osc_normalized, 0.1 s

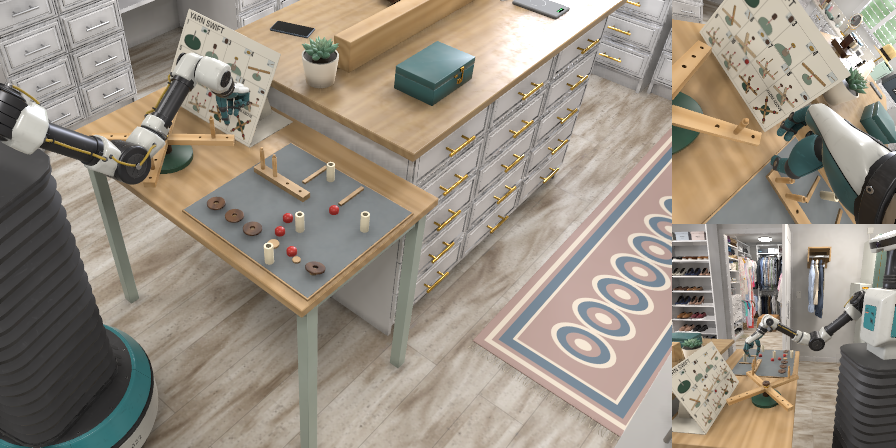R 604 -319 980, 0 0 -100, 98 22 0, 32, tips 15 23 125, 24 71 126, 7 70 126, -10 40 66, -22 39 60. Base. Camera -706 -1302 2088, 65 32 -69, 46 -89 2

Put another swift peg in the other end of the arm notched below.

[-0.010, -0.140, -0.028, 0.004, 0.004, -0.022, 0.34, 0.000, 0.000, 0.000, 0.000, 0.000, 0.000, 0.000, 0.000, 0.000, 0.000, 0.000, 0.000, 0.000, 0.000, 0.000, 0.000, 0.000, 0.000]
